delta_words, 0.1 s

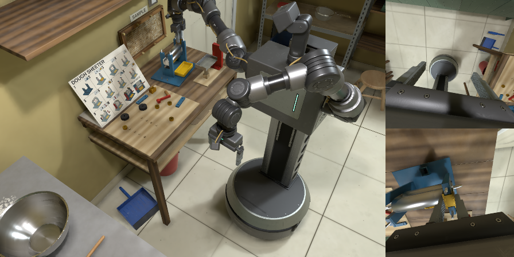R -137 1030 1744, 0 100 0, 45 0 89, 24. L 75 885 691, 0 100 0, -75 0 66, 110. Base. Camera 1213, -4 73 68, 100 5 0

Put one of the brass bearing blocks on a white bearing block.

R down 1 near 1 tipaway 0 close 24 L near 1 B500500500
